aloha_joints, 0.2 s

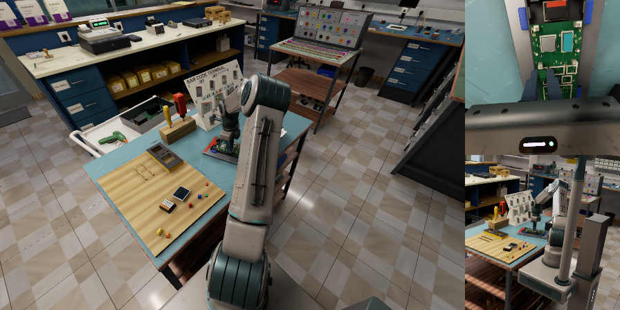R joints 59 47 27 87 -26 52 -46, 493 -385 58, 0 0 -100, 38 -92 0, 12. Torso joints 549. Base. Camera -18 93 703, 51 -49 -70, -69 -72 0
[1.034, 0.826, 0.474, 1.525, -0.448, 0.899, -0.800, 0.11, 0.549, 0.000, 0.000, 0.000]

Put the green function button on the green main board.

[1.047, 0.836, 0.496, 1.525, -0.474, 0.900, -0.783, 0.09, 0.550, 0.000, 0.000, 0.000]
